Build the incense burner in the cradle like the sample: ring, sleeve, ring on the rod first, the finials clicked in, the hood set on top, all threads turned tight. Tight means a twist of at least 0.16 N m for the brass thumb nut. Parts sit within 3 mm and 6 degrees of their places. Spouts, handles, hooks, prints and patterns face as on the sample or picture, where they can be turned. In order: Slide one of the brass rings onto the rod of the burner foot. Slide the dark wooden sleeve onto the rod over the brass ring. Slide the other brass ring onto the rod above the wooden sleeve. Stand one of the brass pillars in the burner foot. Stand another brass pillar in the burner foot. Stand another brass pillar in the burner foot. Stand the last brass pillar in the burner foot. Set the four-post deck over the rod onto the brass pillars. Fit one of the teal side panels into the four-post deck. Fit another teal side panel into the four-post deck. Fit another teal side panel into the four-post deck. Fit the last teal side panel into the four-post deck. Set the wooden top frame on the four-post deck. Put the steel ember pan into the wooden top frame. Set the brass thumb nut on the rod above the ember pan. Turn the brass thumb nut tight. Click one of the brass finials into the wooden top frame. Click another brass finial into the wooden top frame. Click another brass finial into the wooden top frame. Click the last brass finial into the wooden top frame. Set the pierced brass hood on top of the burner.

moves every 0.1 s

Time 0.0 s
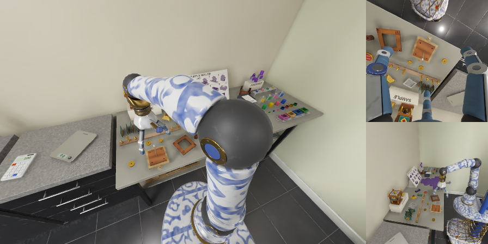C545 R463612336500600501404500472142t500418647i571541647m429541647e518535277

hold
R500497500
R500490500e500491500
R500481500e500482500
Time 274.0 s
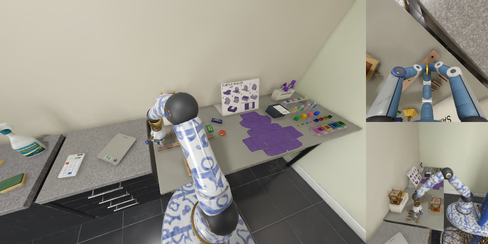C545 R464667367500600501456499590004t500489646i510506645m493504646e499556316

R534458470499523499500t500520488i476486482m525485480
R540466465499528499500t500520487i475486480m525485479
R543472462499530499500t500521487i474485480m526484478
R546477461499530499500t500521486i474485479m527484477
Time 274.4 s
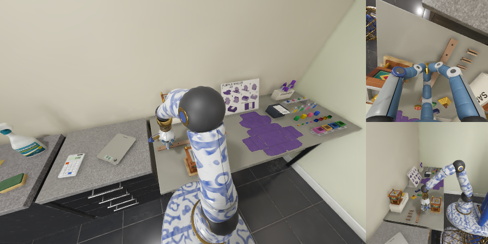C545 R480654353500600501493499600004t500489645i510506645m493504646e510542298

R546480461499529498500t500522486i473484478m528483476
R547481460499526498500t500523485i472484477m528483475
R546482460499522499500i472483476m529482474
R540485465499516499500t500524484i471483475m530482473
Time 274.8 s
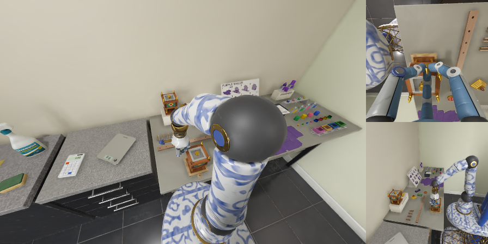C545 R499646337501600500528500596004t500490645i509505645m493504646e523535279

R533488472499511499500
R528491477499507499500
R525495479499505499500
R517503485500504499500
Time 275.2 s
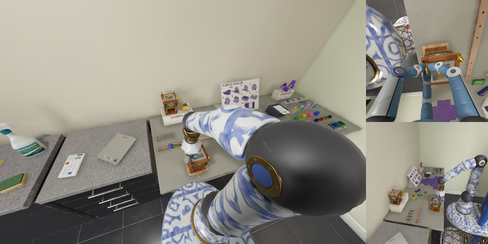C545 R510643327501600500537500593004t500490645i509505645m493504646e531534265

R509509492
R504508498t500519488i476486481m525484480
R502504499499500499500t500517490i478488484m522486483
hold
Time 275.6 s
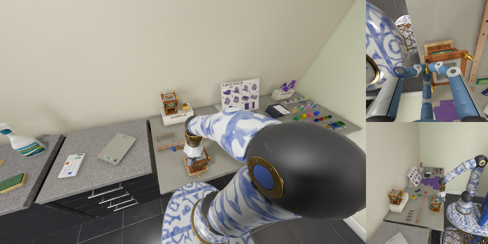C545 R512646326502600500538500592004t500489645i510506645m493504646e532534264

R500501500
hold
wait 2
R500501500
R500503500
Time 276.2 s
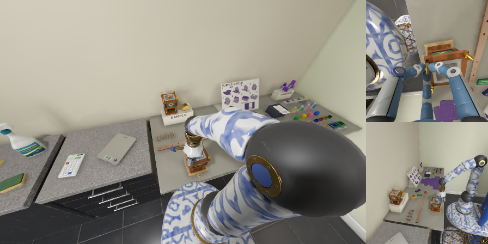C545 R512646326502600500538500592004t500489645i510506645m493504646e531534265

R500505500
R500506501
R500506501501500500500
R501505500
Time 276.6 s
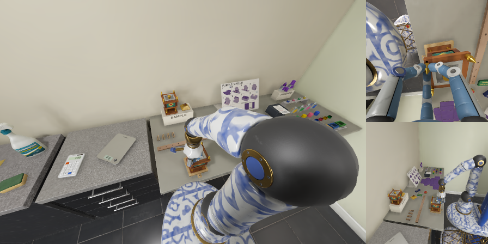C545 R512649326502600500538499592004t500489645i510506645m493504646e530534266

R501504499
R500504500
R499505501
R500505500
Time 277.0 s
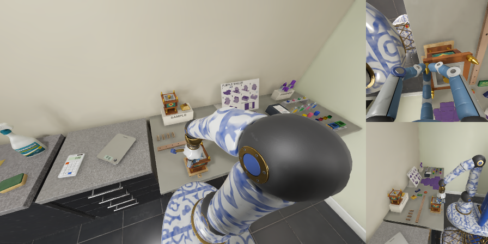C545 R512651326502600500538499592004t500489645i510506645m493504646e530534268

R500504500
R500503500
R500504500
R500503500
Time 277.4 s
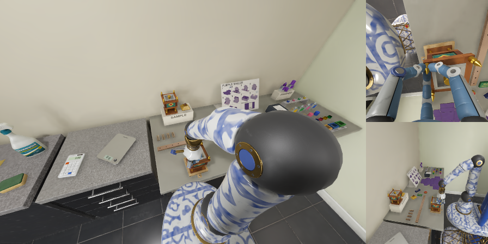C545 R512652326502600500538499592004t500489645i509506645m493504646e529534269

R500500500
Rt500520488i476485481m525484480
hold
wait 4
R500502500
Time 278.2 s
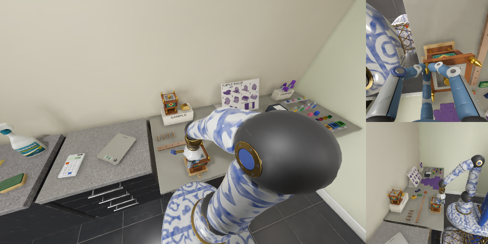C545 R512652326502600500538499592004t500489645i510505645m493504646e529534269

R500504500500500499500
R501506500t500521487i474485479m526483478
R501507500t500524484i471483475m529482473
R501509500t500527481i468482471m533481468
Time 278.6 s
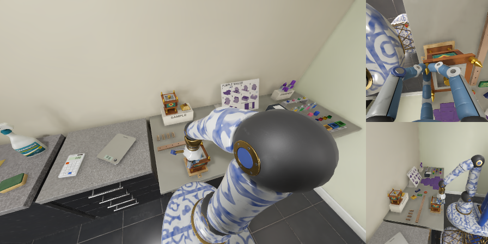C545 R512653326503600501538498592003t500490645i509505645m493504645e529534270

R500511500t500528480i467481469m534481466
R500513500
R500514500t500527481m534480467
hold
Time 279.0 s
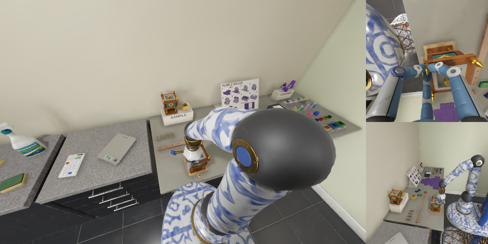C545 R512653326503600501538498592003t500490644i509505644m493504645e528534270

hold
R501505501t500525483i469482473m532481470
R501498501t500524484i470483475m531482472
R500497500t500525483i470482473m531482471
R500497500t500526482i469482472m532481470
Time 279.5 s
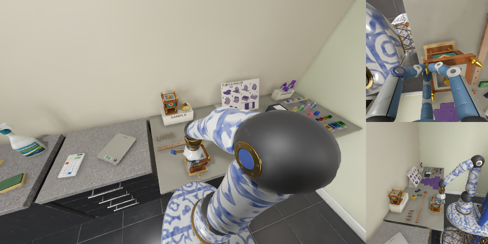C545 R512652326503600500538499592003t500490645i509505645m493504645e529534269

Ri468482471m533481469
Rt500527481i467481470m533481467
Rt500521487i474485479m527484477
Rt500508496i490494494m510494494
R500499500t500499500i501500500m499500500
R500500500t500499500i501501500m499501500
Rt500499499i501501499m499501499
Rt500499499i501501499m499501499
